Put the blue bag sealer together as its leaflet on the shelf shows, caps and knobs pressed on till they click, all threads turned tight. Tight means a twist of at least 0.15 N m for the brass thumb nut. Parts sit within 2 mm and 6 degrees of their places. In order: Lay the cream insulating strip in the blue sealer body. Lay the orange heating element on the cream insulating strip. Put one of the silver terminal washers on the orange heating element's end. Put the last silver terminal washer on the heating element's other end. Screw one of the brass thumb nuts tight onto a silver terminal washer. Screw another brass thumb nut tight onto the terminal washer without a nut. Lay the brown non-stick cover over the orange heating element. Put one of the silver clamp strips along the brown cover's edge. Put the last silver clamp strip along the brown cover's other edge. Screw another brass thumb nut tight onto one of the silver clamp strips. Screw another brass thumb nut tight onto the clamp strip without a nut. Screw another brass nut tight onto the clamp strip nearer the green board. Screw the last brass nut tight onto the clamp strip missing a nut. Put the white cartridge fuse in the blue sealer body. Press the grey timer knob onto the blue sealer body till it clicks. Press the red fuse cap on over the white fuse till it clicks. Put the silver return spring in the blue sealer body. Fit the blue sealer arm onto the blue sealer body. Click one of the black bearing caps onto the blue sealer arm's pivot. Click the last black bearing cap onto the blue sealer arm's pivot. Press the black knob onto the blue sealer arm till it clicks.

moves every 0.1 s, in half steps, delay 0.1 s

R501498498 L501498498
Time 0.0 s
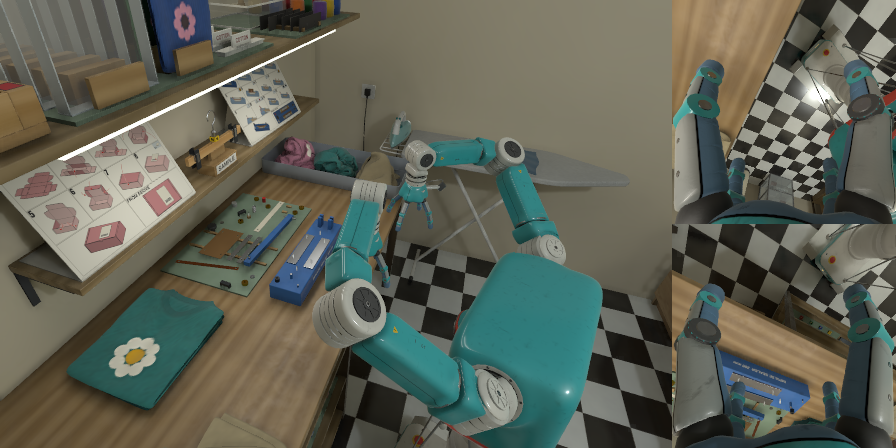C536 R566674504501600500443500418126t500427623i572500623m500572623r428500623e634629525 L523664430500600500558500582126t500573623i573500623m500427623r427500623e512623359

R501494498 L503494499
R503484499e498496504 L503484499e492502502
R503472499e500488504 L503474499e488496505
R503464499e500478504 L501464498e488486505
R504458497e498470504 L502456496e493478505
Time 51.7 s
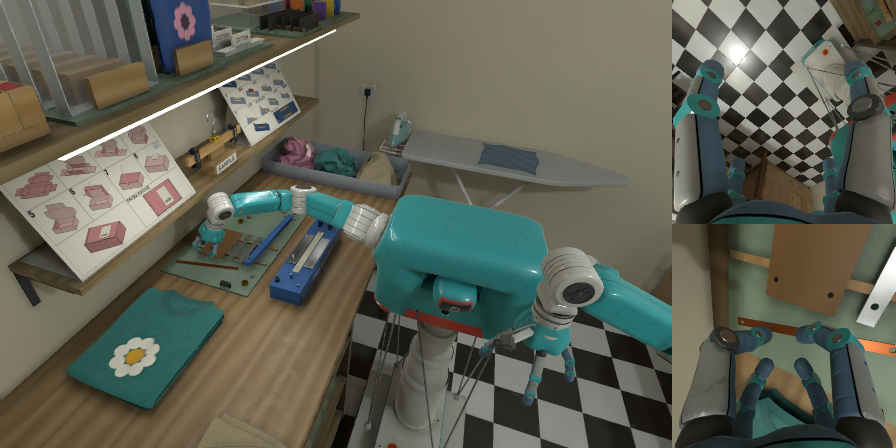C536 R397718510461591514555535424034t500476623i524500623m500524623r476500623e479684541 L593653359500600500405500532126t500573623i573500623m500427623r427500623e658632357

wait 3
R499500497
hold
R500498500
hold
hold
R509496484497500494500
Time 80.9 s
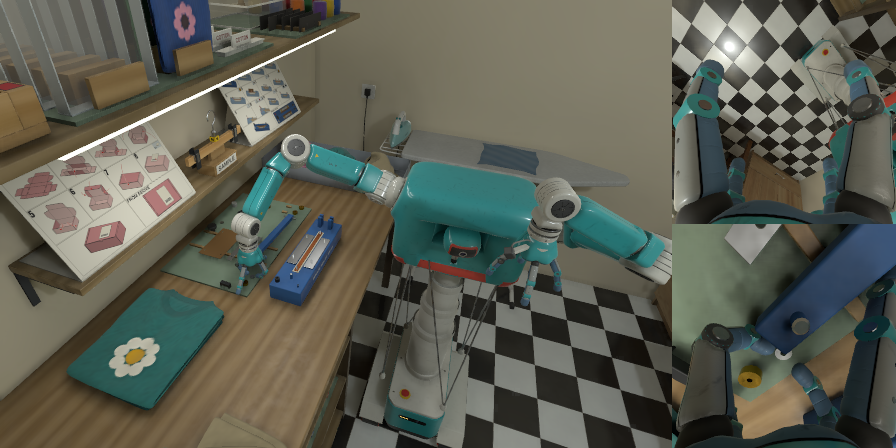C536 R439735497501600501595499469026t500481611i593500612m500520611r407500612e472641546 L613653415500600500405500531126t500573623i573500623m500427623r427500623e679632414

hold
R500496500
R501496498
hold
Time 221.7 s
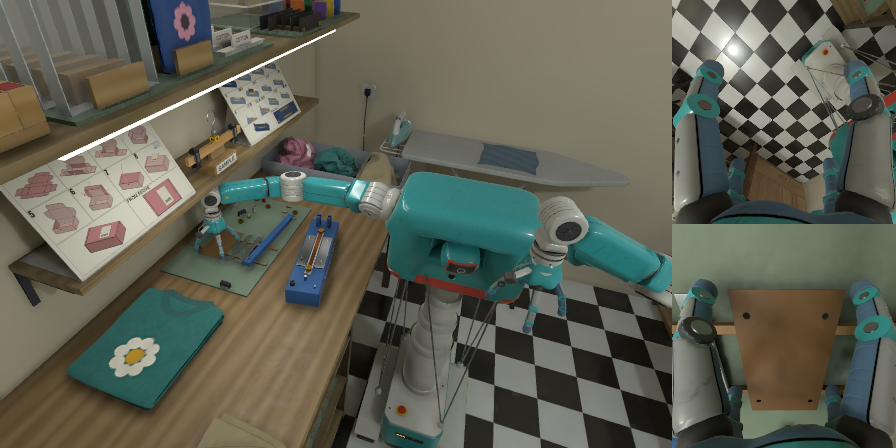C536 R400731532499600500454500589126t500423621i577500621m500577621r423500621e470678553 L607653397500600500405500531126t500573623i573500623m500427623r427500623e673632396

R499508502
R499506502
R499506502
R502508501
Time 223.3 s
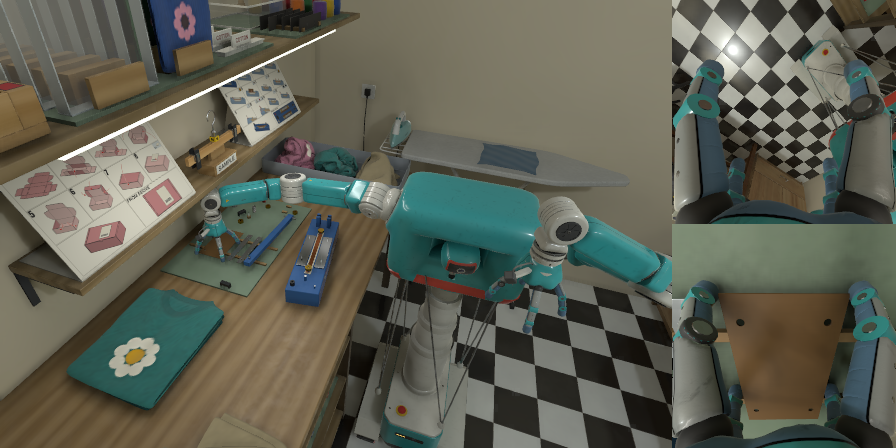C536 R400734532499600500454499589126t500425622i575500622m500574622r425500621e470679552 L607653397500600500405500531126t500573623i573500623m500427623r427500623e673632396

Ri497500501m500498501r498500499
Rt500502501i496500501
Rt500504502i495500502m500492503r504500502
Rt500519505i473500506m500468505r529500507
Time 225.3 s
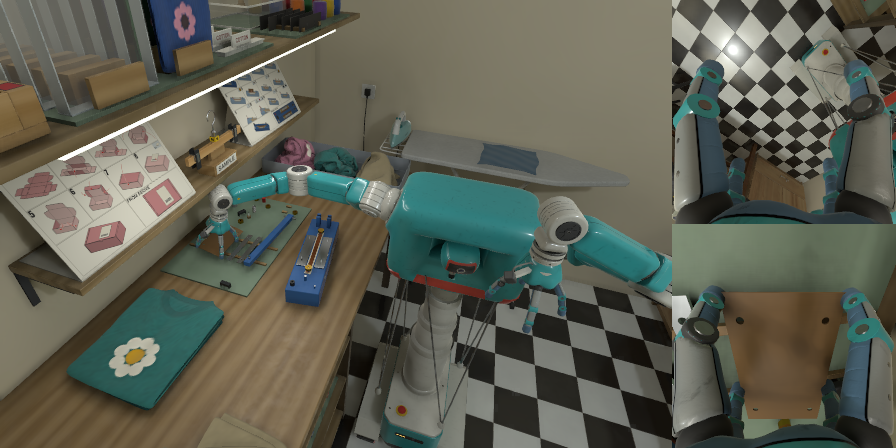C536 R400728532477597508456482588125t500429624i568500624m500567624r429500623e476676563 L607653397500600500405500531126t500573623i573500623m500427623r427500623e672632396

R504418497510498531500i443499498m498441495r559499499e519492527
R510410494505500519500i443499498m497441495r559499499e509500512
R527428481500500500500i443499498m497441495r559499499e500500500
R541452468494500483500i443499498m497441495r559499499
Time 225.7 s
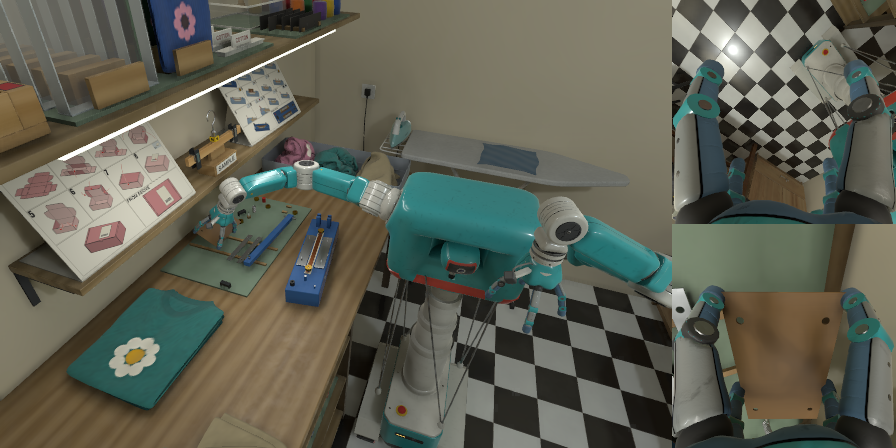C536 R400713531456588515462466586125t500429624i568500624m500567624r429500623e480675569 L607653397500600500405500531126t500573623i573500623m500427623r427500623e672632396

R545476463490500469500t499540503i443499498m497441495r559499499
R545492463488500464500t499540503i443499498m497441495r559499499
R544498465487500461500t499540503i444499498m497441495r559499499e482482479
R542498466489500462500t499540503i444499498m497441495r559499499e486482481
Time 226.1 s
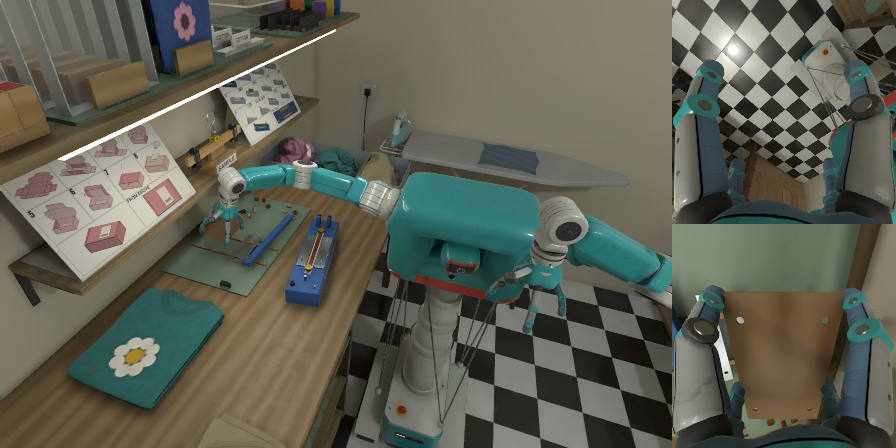C536 R409707524470595510457477588125t500429624i568500624m500567624r429500623e477673566 L607653397500600500405500531126t500573623i573500623m500427623r427500623e672632396

R540498469489500466500t499540503i444499498m496441495r559499499
R536498472491500475500t499540503i444499498m496441495r559499499
R530498478496500486500t499540503i444499498m496441495r559499499
R522498485t499540503i444498498m496441494r559499498
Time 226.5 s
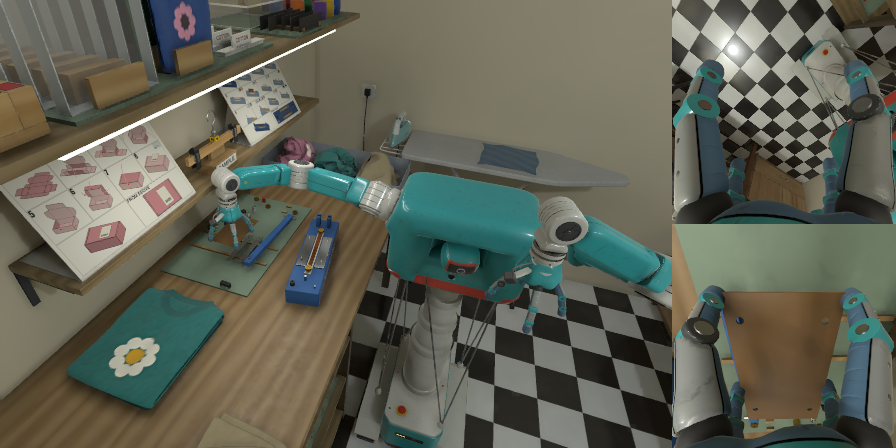C536 R420707516498600501454498589125t500429624i568500624m500567624r429500623e474671562 L607653397500600500405500531126t500573623i573500623m500427623r427500623e672632396

R511498492t499540503i444498498m496441494r559498498
Rt499540503i444498498m496441494r559498498
Rt499540503i444498498m496441494r560498498
Rt499540503i444498498m496441494r560498498
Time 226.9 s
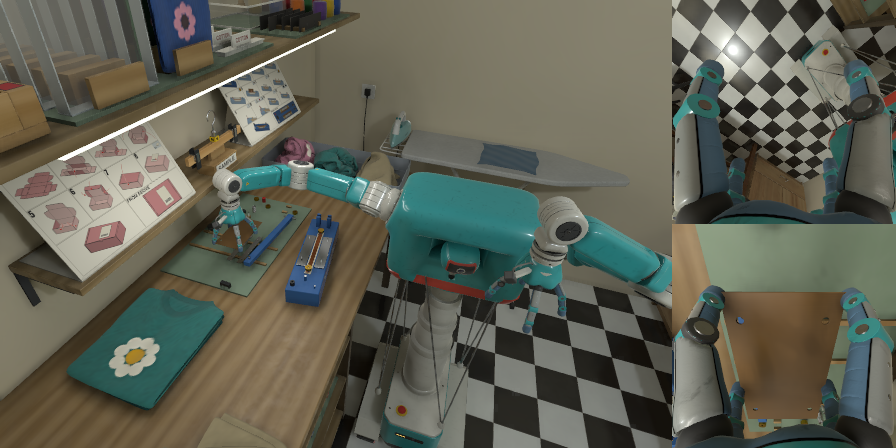C536 R423707514500600501454499589125t500429624i568500624m500567624r429500623e474671562 L607653397500600500405500531126t500573623i573500623m500427623r427500623e672632396

R506498497t499540503i444498498m496441494r560498498
R522500485t499540503i444498498m496441494r560498498
R542500470500498500500t499540503i444498498m496441494r560498498
R559498455500494500500t499540503i444498498m495441494r560498498e506488510
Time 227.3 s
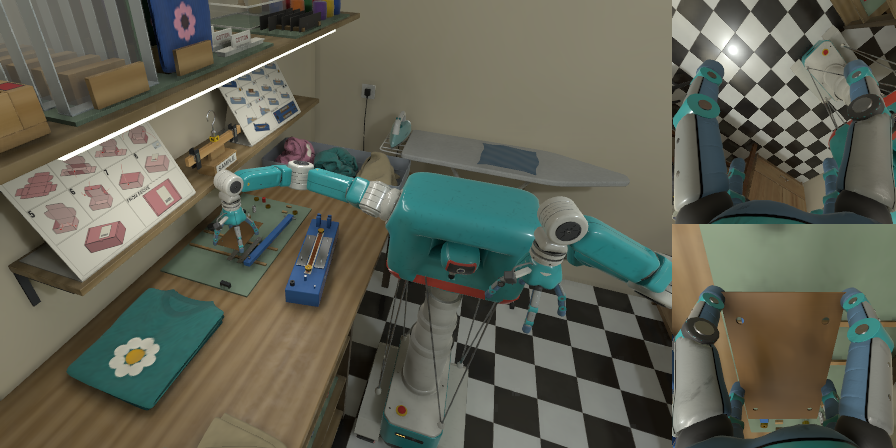C536 R424707513500600501454499589125t500429624i568500624m500567624r429500623e475671562 L607653397500600500405500531126t500573623i573500623m500427623r427500623e672632396

R569500445498494499500t499540503i445498498m495441494r560498498e504480509
R576500441498494499500t499540503i445498498m495441494r560498498
R579502441500494500500t499540503i445498498m495441494r560498498
R579502441500494500500t499540503i445498498m495441494r560498498
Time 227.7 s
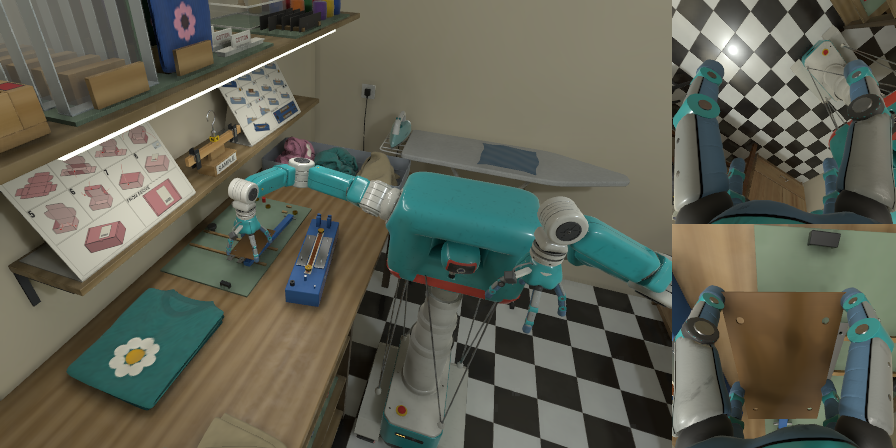C536 R439708501500600501450499587125t500429624i569500624m500567624r429500623e475669563 L607653397500600500405500531126t500573623i573500623m500427623r427500623e672632396

R580502439498492499500t499540503i445498498m495441494r560498498
R577500440498492499500t499540503i445498498m495441494r560498498
R579500441498494499500t499540503i445498498m495441494r560498498e482472467
R579500441498494499500t499540503i445498498m495441494r560498498e480464462
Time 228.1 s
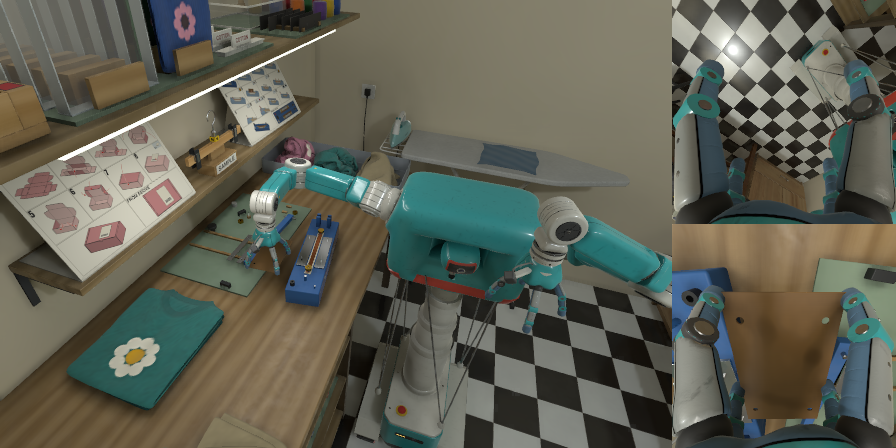C536 R457709488499600501445499584125t500429624i569500624m500567624r429500623e472667558 L607653397500600500405500531126t500573623i573500623m500427623r427500623e672632396

R574502445498494499500t499540503i445498499m495441495r560498498e480466457
R563500452498494499500t499540503i445498499m495441495r560498498e482470454
R550500464t499540503i446498499m495441495r560498498
R535498474498496499500t499540503i446498499m495441495r560498498
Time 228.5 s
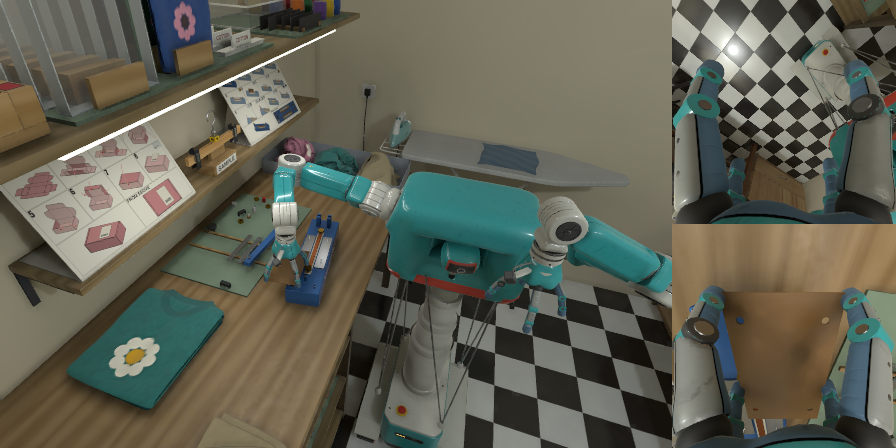C536 R473710476499600500442499581125t500429624i569500624m500567624r429500623e468659549 L607653397500600500405500531126t500573623i573500623m500427623r427500623e673632396

R522498485t499540503i446498499m495441495r560498498
R508498493t499540503i446498499m495441495r560498498
R501498498500500500500t499540503i446498499m494441495r560498498
Rt499540503i446498499m494441495r560498498
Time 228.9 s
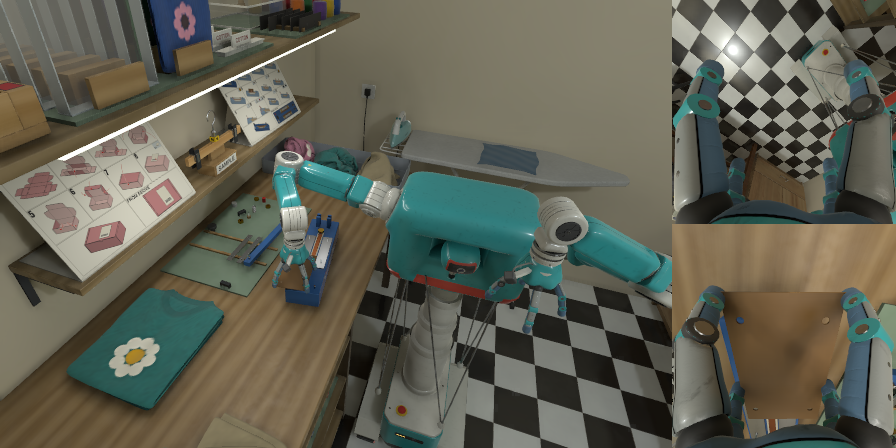C536 R478710472499600500441500580125t500429624i569500624m500567624r429500623e466655544 L607653397500600500405500531126t500573623i573500623m500427623r427500623e673632396

Rt499540503i446498499m494441495r561498498
Rt499540503i446498499m494441495r561498498 B498500500
Rt499540503i446498499m494441495r561498498 B488500500
Rt499540503i446498499m494441495r561498498 B473500501
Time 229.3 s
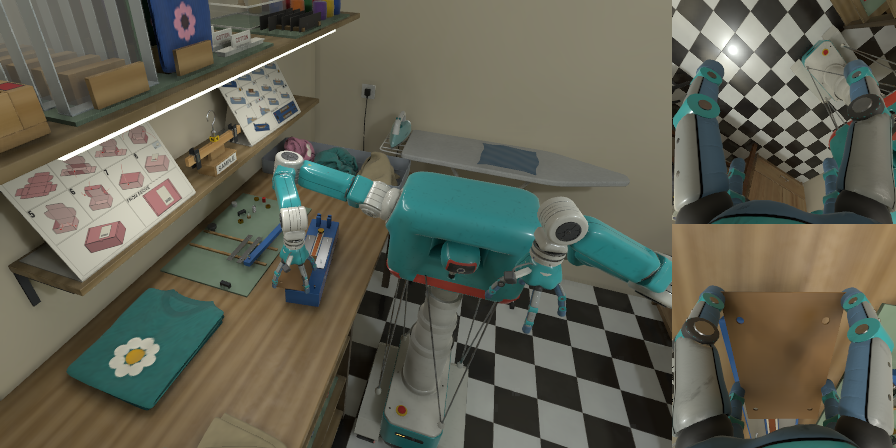C536 R478710472499600500441499580125t500429624i569500624m500568624r429500623e466655544 L607653397500600500405500531126t500573623i573500623m500427623r427500623e673632396

R503494511t499540503i447498499m494441495r561498498 B460499507
Rt499540503i447498499m494441495r561498498 B451498509
Rt499540503i447498499m494441495r561498498 B446498509
Rt499540503i447498499m494441495r561498498 B447498507
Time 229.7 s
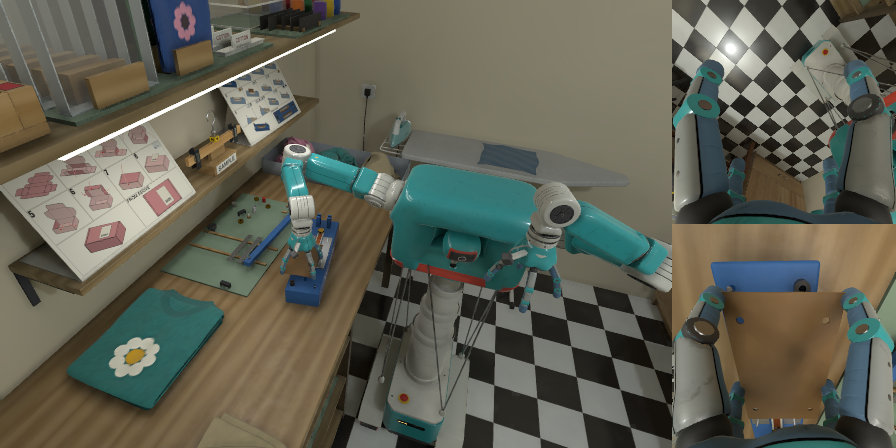C536 R483710489499600500441500581125t500429624i569500624m500568624r429500623e472655561 L612653413500600500405500532126t500573623i573500623m500427623r427500623e677632411

Rt499540503i447498499m494441495r561498498 B453498506
Rt499540503i447498499m494441495r561498498 B463498505
Rt499540503i447498499m494441495r561498498 B477498503
Rt499540503i447498499m494442495r561498498
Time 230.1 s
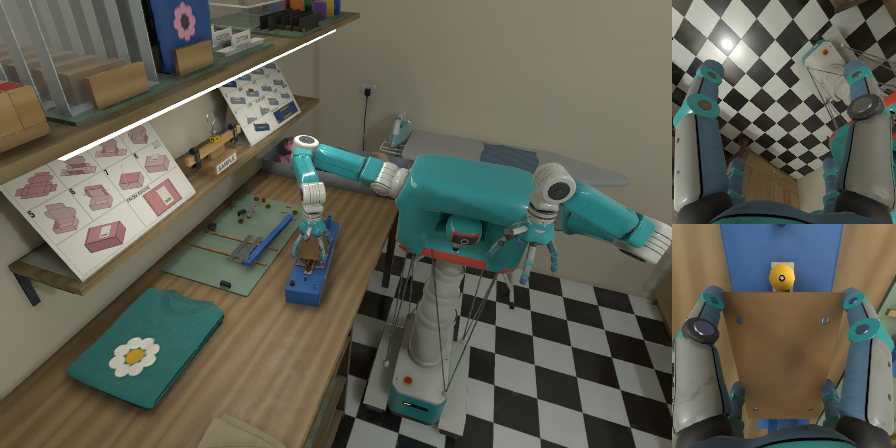C536 R490710508499600500441500580125t500429624i569500624m500568624r429500623e478655579 L619653433500600500405500531126t500573623i573500623m500427623r427500623e684632431

Rt499540503i447498500m494442495r561498498
Rt499540503i447498500m494442495r561498498
Rt499539503i448497500m494442495r561498498
Rt499539503i447497500m494442495r561498498
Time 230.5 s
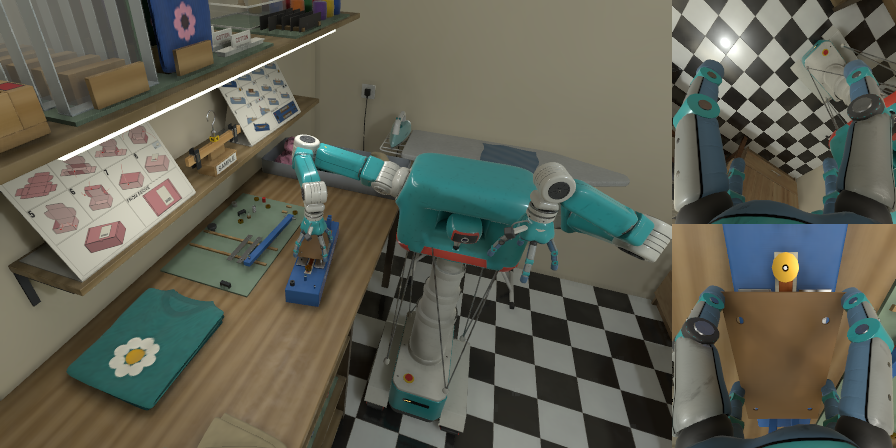C536 R490710508499600500440499580125t500429624i569500624m500568624r429500623e479655580 L620653433500600500405500531126t500573623i573500623m500427623r427500623e686632433

Rt499539503i448497500m493442495r561498498
Rt499539503i448497500m493442495r561498498
Rt499539503i448497500m493442495r561498498
Rt499539503i448497500m493442495r561498498
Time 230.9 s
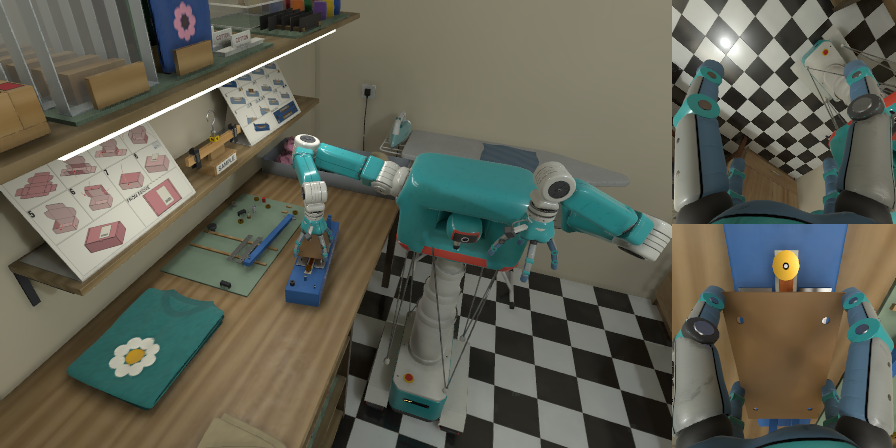C536 R490710508499600500440499580125t500429624i569500624m500568624r429500623e479655580 L620653433500600500405500531126t500573623i573500623m500427623r427500623e685632433

Rt499539503i448497500m493442495r561498498
R500502504t499539503i448497500m493442495r561498498 B500500500
R499514511t499539503i448497500m493442495r561498498
R498522515t499539503i448497500m493442495r561498498
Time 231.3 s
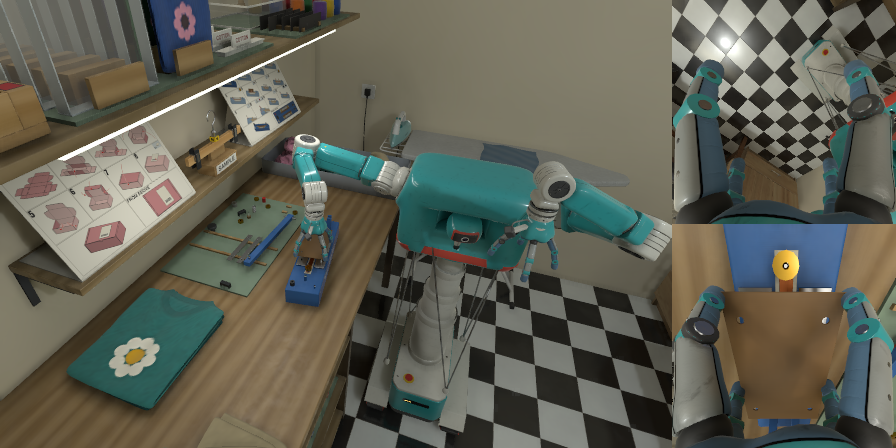C536 R490710509499600500440499580125t500429624i569500624m500568624r429500623e479655581 L620653433500600500405500531126t500573623i573500623m500427623r427500623e685632433

R499522511498500499500t499539503i448497500m493442495r561497498
R500516504t499539503i448497500m493442495r561497498
Rt499539503i448497500m493442495r561497497
Rt499539503i449497500m493442495r561497497
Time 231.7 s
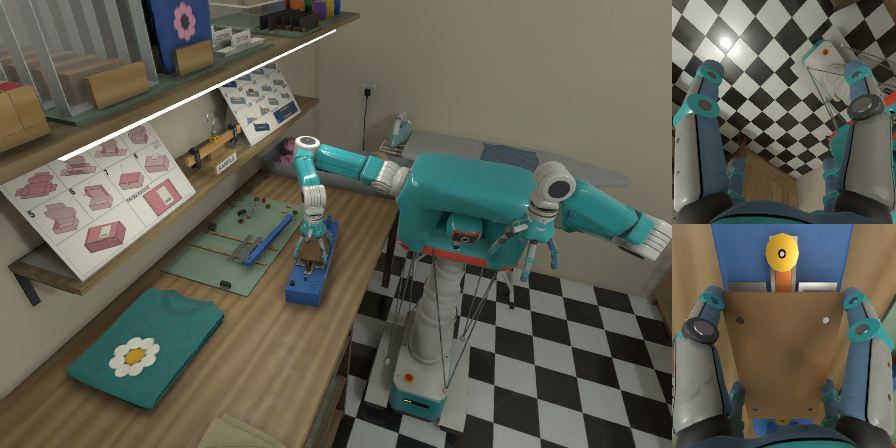C536 R490715511500600499440500580125t500429624i569500624m500568624r429500623e479658583 L620653434500600500405500531126t500573623i573500623m500427623r427500623e685632433

Rt499539503i449497500m493442495r561497497
Rt498539503i449497500m493442495r561497497
R500500500t498539503i449497500m493442495r561497497
R500504500t498539503i449497500m493442495r561497497
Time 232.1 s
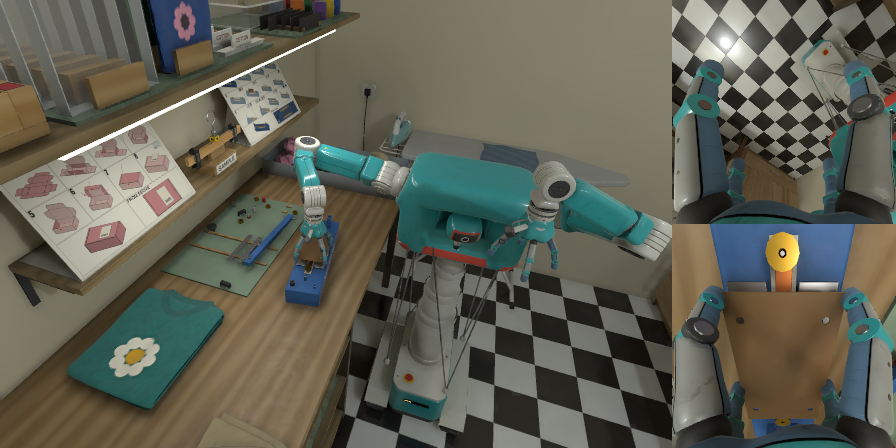C536 R490715511500600499440500580125t500429624i569500624m500568624r429500623e479658583 L620653434500600500405500531126t500573623i573500623m500427623r427500623e685632433

R500506500501500498500t498539503i449497500m493442495r561497497
R502506501t498539503i449497500m493442495r561497497
R502506501t498539503i449497500m493442495r562497497
R501508503t498539503i449497500m493442495r562497497
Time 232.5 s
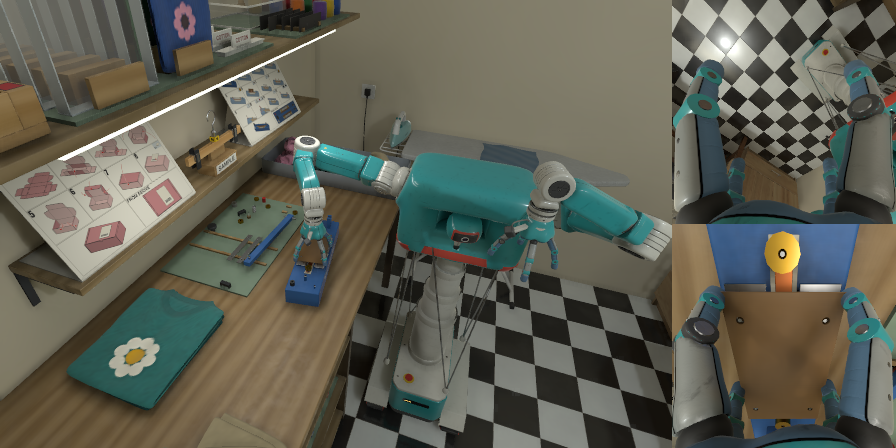C536 R490717510500600500440500580125t500429624i569500624m500568624r429500623e479657582 L620653434500600500405500531126t500573623i573500623m500427623r427500623e685632433

R499510502t498539503i449497500m493442495r562497497
R500508500t498539503i449497500m492442495r562497497
R500498500t498539503i450497500m492442495r562497497
Rt498539503i450497500m492442495r562497497
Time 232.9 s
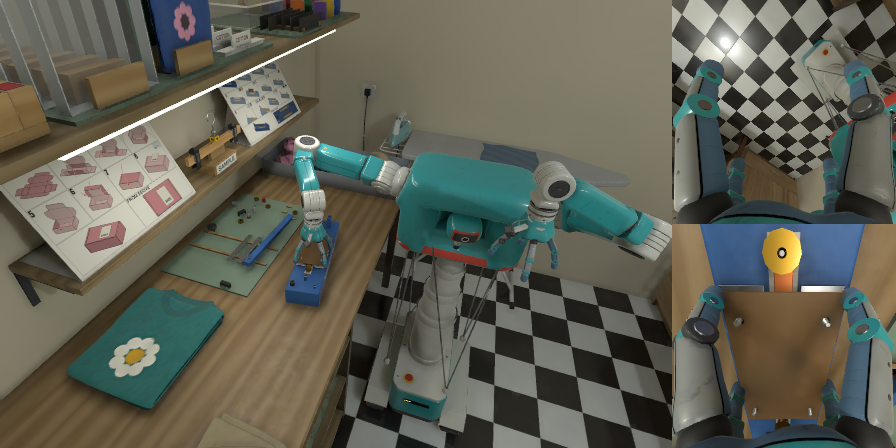C536 R490719511500600500440500580125t500429624i569500624m500568624r429500623e479657582 L620653434500600500405500531126t500573623i573500623m500427623r427500623e685632433

Rt498539503i450497500m492442495r562497497
Rt498539503i450497500m492442495r562497497
Rt498539503i450497500m492442495r562497497
Rt498539503i450497500m492442495r562497497
Rt499537503i452497501m494443495r559497498
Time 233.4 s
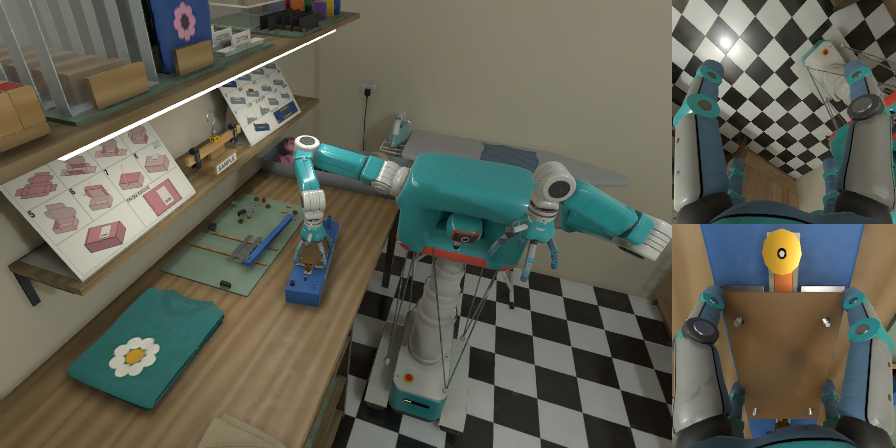C536 R490719510500600500440500580125t500429624i569500624m500568624r429500623e479657582 L620653434500600500405500531126t500573623i573500623m500427623r427500623e685632433

R502498501t499518504i477499504m497473504r529499505
Rt500499500i500500501m500500501r500500501
Rt500498500i501500500m500501500r499500500
Rt500498500i502500500m500502501r498500500
Rt500498499i502500499m500502500r498500499
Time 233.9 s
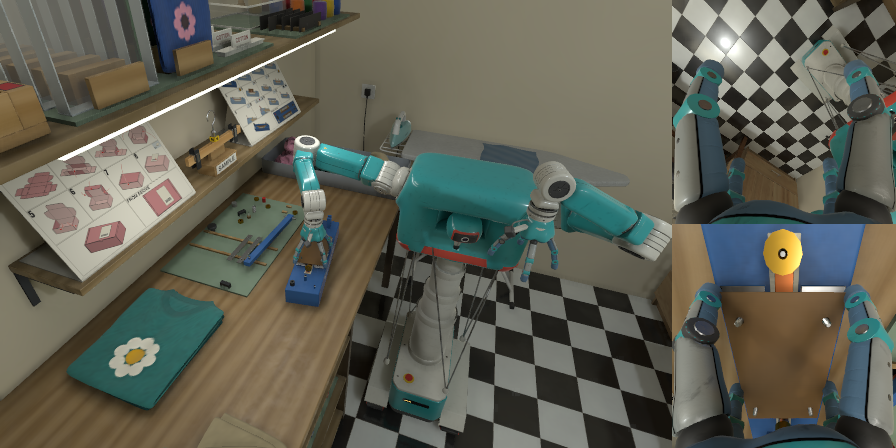C536 R490719510500600500440500580126t500426623i572500623m500571623r426500622e479657582 L620653434500600500405500531126t500573623i573500623m500427623r427500623e685632433

Rt500497498i504500497m500504498r497500498
Ri505500497m500504497
Ri503500498r499500499
Rm500502499
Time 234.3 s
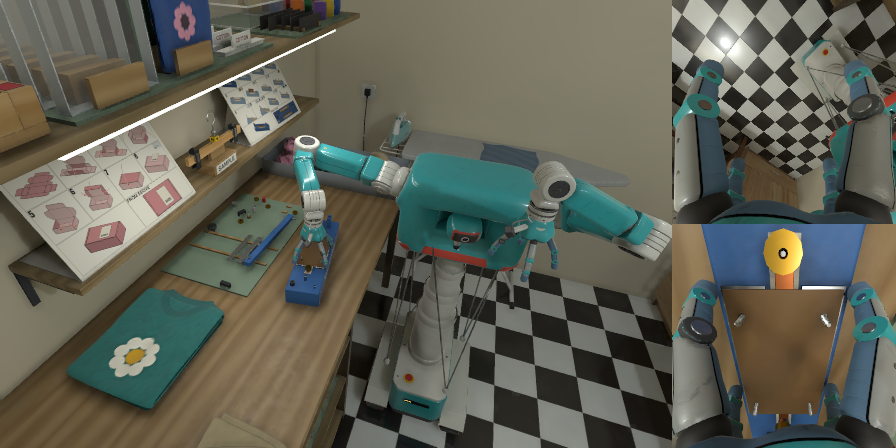C536 R490719510500600500440500580126t500423621i576500621m500575622r423500621e479657582 L620653434500600500405500531126t500573623i573500623m500427623r427500623e685632433

Rt500501500
Rt500501500
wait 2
R501490503t500498499i502500499m500502499r498500499
R501484503
R500476500
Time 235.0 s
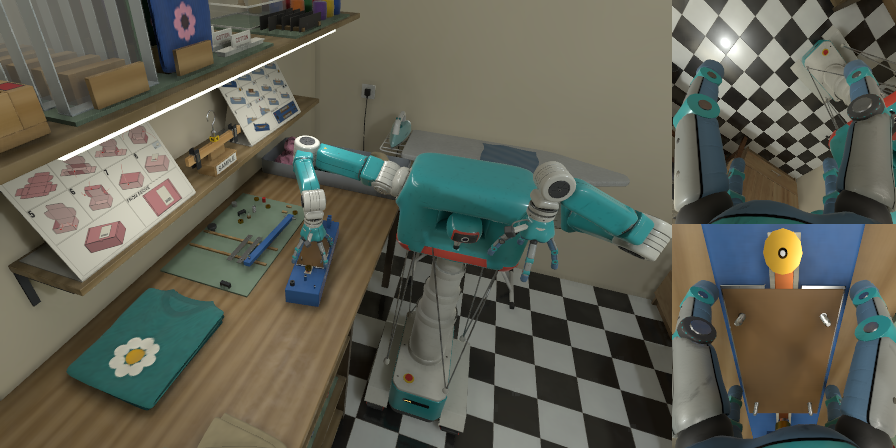C536 R490718511500600500440500580126t500423621i577500621m500577621r423500621e479657582 L620653434500600500405500531126t500573623i573500623m500427623r427500623e685632433

R500470500
R500468500
R501470503
R501476503
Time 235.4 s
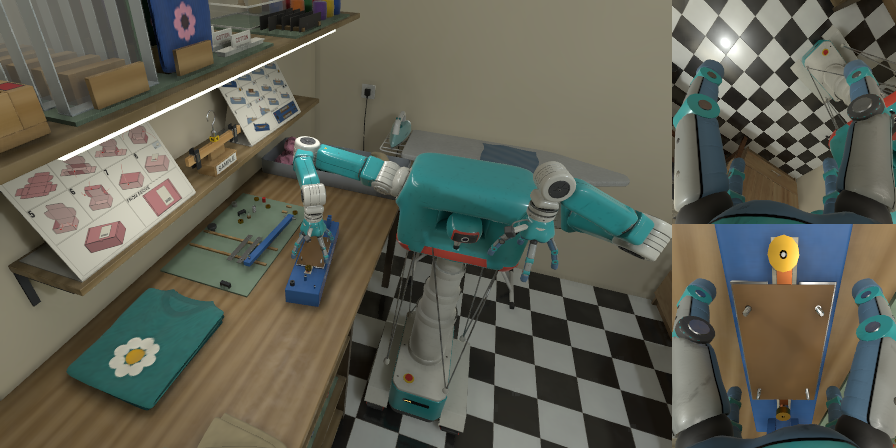C536 R490713510500600500440500580126t500422620i578500620m500578620r422500620e479658583 L620653434500600500405500531126t500573623i573500623m500427623r427500623e685632433

R500482500
R500490500
hold
hold
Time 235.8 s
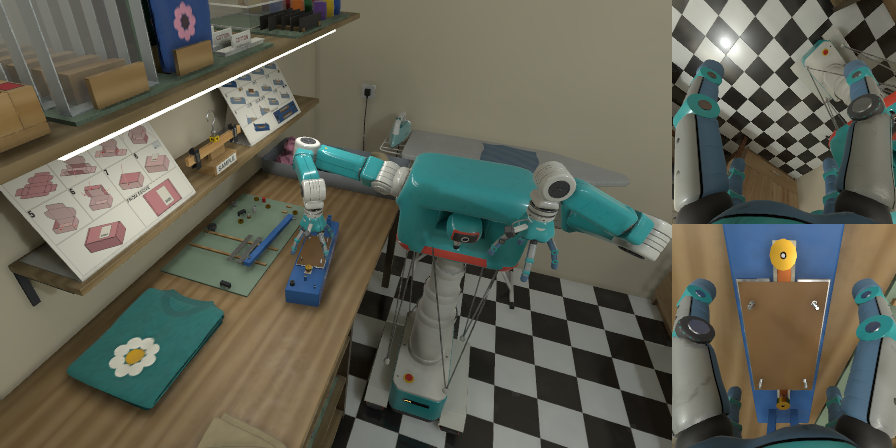C536 R490709511500600500440500580126t500422620i578500620m500578620r422500620e479658583 L620653434500600500405500531126t500573623i573500623m500427623r427500623e685632433

Rr501500500
Rt500501501i498500501m500499501r502500501
Rt500504502i496500502m500497502r504500502
Rt500505503i495500503m500495503r504500503
Rm500495502r504500502
Rr503500502
hold
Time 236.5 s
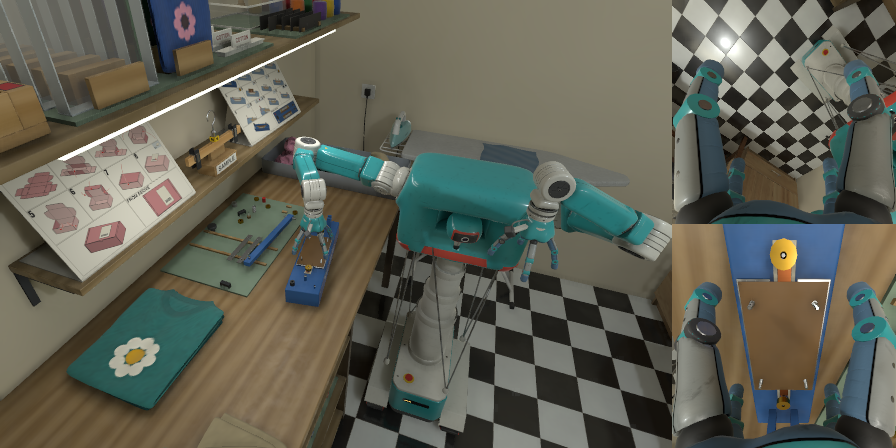C536 R490709511500600500440500580126t500426623i574500622m500574622r426500622e479658583 L620653434500600500405500531126t500573623i573500623m500427623r427500623e685632433

hold
hold
R479498513500518500500t500509500i491500500m500491500r509500500
R454498525502538501500t500512500i487500500m500487500r512500500
R431498537502558501500t500511500i488500500m500488500r511500500
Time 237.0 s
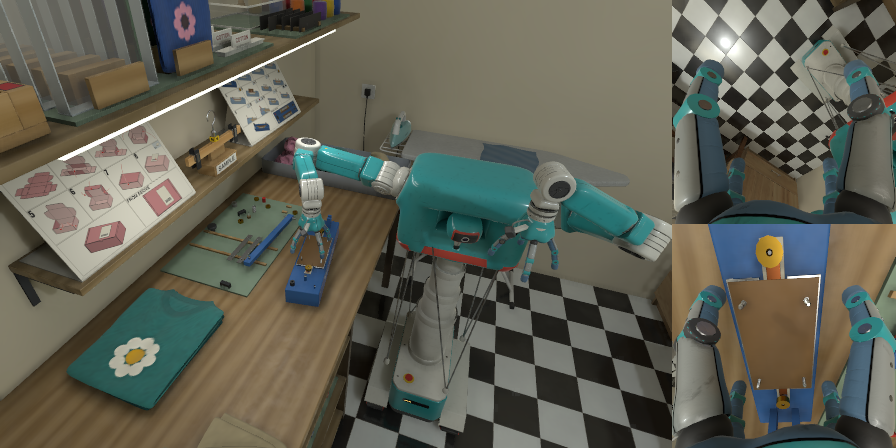C536 R487709512500600500448500586122t500432624i568500623m500567623r432500624e479659584 L620653433500600500405500531126t500573623i573500623m500427623r427500623e685632433

R415498547500574500500t500508500i489500500m500489500r510500500e516524536
R406498551502580501500t500506500i488500500m500488500r511500500e516518534
R406498551502582501500t500505500i488500500m500488500r510500500
R406498551502582501500t500506500i489500500m500489500r510500500
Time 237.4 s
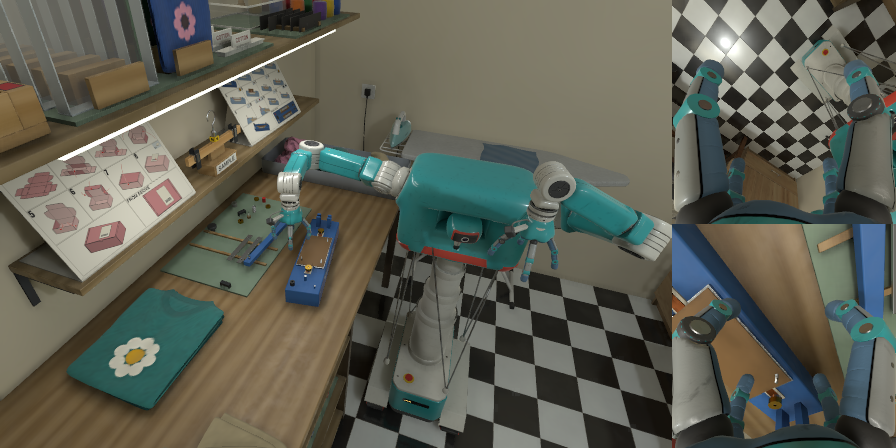C536 R468709522500600501501499600096t500443624i553500623m500553623r446500624e482665591 L620653434500600500405500531126t500573623i573500623m500427623r427500623e685632433

R406498551502582501500t500507500i488500500m500488500r511500500
R406498551501582503500t500508500i488500500m500488500r511500500
R409498548501580503500t500508500i488500500m500488500r511500500
R417498543502572501500t500509500i488500500m500488500r512500500
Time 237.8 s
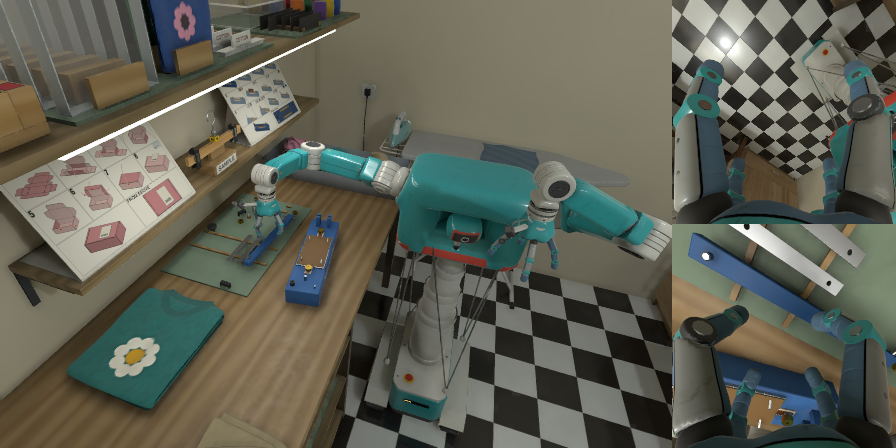C536 R447709533501600501560499580074t500451624i540500623m500539623r458500624e484667594 L620653434500600500405500531126t500573623i573500623m500427623r427500623e685632433

R430498536502560501500t500508500i488500500m500488500r513500500
R451498527501544503500t500511500i494500500m500494500r512500500
R470496518501526503500t500512500i494500500m500495500r507500500
R486496508499512502500t500513500r504500500
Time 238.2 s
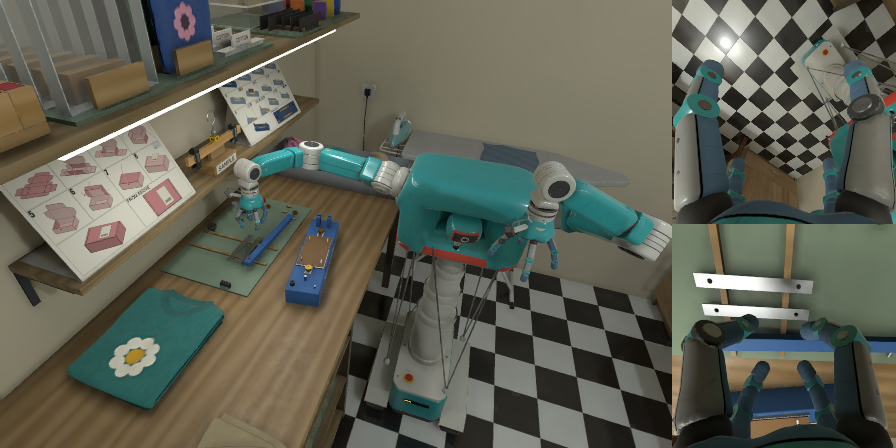C536 R433709539501600501587498549052t500463624i529500623m500528623r471500624e483666591 L620653434500600500405500531126t500573623i573500623m500427623r427500623e685632433

R496498503500504500500t500505498i490500497m500490497r509500497
Rt500517493i474500488m500474488r526500487
Rt500503500i501500500m500501500r499500500
B501500500
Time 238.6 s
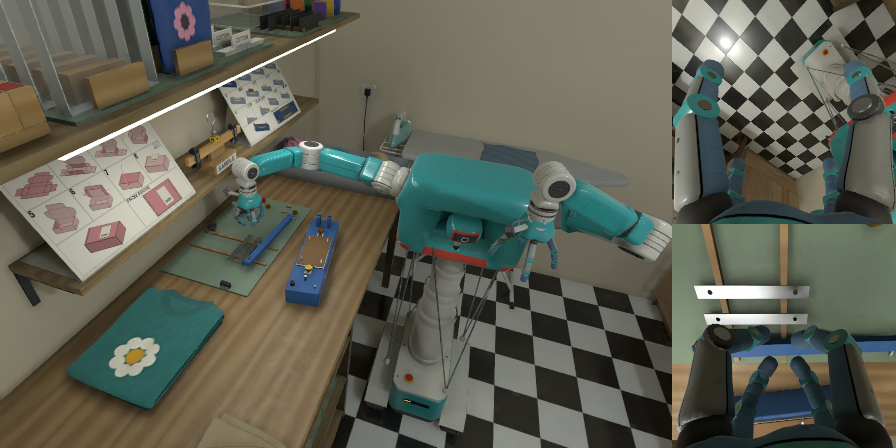C536 R432709540501600501589498546021t500478620i513500618m500513618r487500618e482665591 L620653434500600500405500531126t500573623i573500623m500427623r427500623e685632433

Rr486500505 B509500500
B521500500
B526500500
B520500500
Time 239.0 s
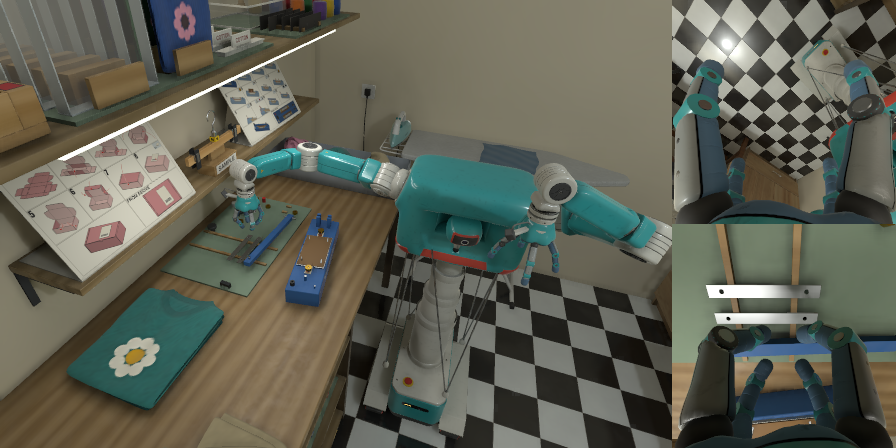C536 R430709534501600501589499546037t500475623i525500623m500525623r475500623e481665587 L618653428500600500405500531126t500573623i573500623m500427623r427500623e684632428

hold
hold
hold
hold
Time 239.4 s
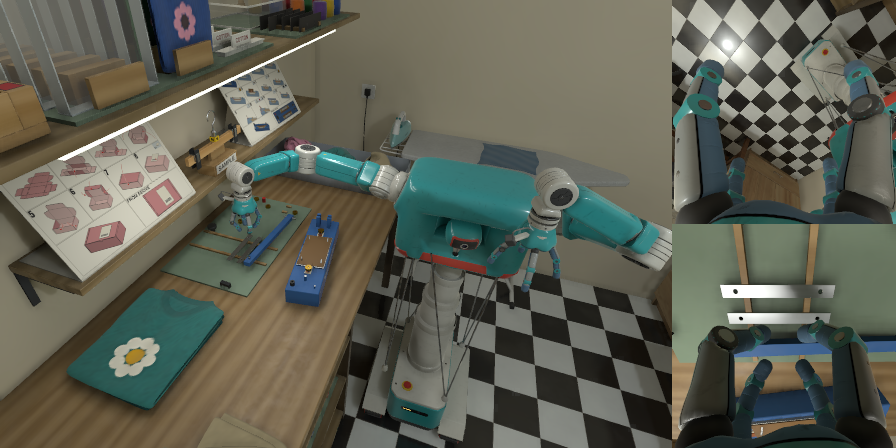C536 R430709532501600501589499546038t500474623i526500623m500526623r474500623e479665582 L617653425500600500405500531126t500573623i573500623m500427623r427500623e682632424

hold
hold
hold
hold
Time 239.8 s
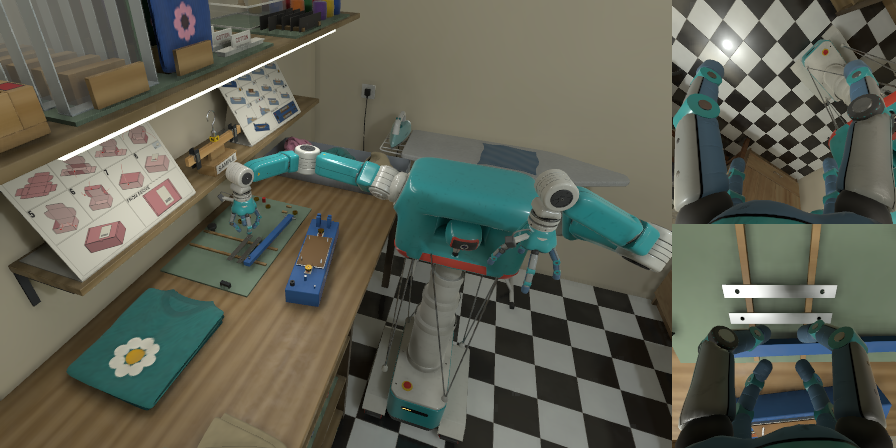C536 R429709531501600501589499546038t500474623i526500623m500526623r474500623e479665582 L617653425500600500405500531126t500573623i573500623m500427623r427500623e682632424

hold
hold
R493516505
R483534506
